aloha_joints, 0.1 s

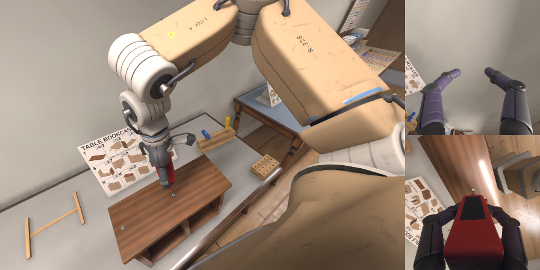R joints 120 14 -112 114 -66 21 38, 333 -135 426, 0 -1 -100, -87 49 -1, 34, tips 0 -24 145, 0 27 146. L joints 115 30 -85 130 -85 -61 -3, 511 133 722, 97 -24 -1, 1 2 100, 47, tips 0 32 146, 0 -31 146. Torso joints 728. Base. Head -40 44. Camera 78 -52 822, 55 -46 -70, -64 -77 0
[2.012, 0.516, -1.481, 2.269, -1.476, -1.071, -0.051, 0.37, 0.000, 0.032, 0.146, 0.000, -0.031, 0.146, 2.092, 0.240, -1.954, 1.987, -1.148, 0.359, 0.671, 0.27, 0.000, -0.024, 0.145, 0.000, 0.027, 0.146, 0.728, 0.000, 0.000, 0.000, -0.699, 0.768]

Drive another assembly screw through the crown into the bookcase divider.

[2.012, 0.516, -1.480, 2.268, -1.475, -1.071, -0.052, 0.37, 0.000, 0.032, 0.146, 0.000, -0.031, 0.146, 2.079, 0.237, -1.960, 1.983, -1.148, 0.350, 0.697, 0.16, 0.000, 0.015, 0.123, 0.000, -0.029, 0.109, 0.728, 0.000, 0.000, 0.000, -0.697, 0.768]
